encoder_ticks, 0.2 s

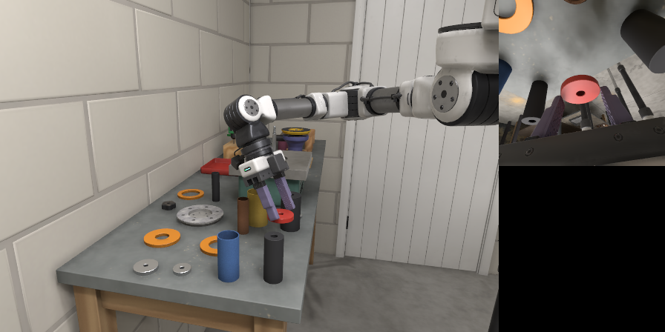R joints 45 83 -94 119 108 -97 76, 546 105 97, -46 -1 -89, 0 -100 1, 57. Torso joints 667. Base. Camera 205 700 377, 56 -78 -26, -81 -58 0
2564,2998,976,3405,3282,941,2911,57,667,0,0,2048

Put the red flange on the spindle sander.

2621,3039,1036,3393,3351,921,2942,47,664,0,0,2048
